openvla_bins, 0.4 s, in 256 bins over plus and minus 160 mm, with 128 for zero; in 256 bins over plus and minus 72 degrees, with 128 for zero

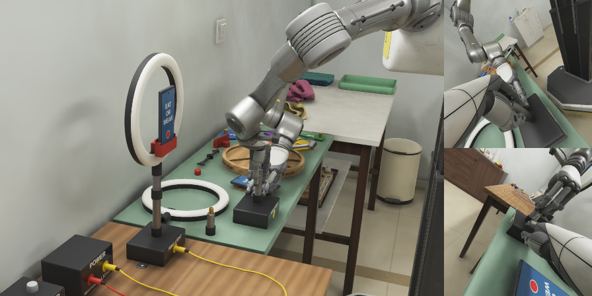R 151 145 1710, -12 97 19, -47 11 -88, 40, tips 30 105 101, 29 155 104, 5 166 110, -19 156 105. L 99 86 1555, -5 94 33, -38 29 -88, 11, tips 17 -38 134, 26 -66 135, 6 -65 136, -11 -59 131. Base. Camera 1490, 4 -94 -33

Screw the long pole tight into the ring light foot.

128 128 128 128 128 128 61 128 128 128 128 128 128 128 128 128 128 128 128 128 127 129 125 204 153 0 128 128 129 128 128 128 127 129 128 128 128 128 128 128 128
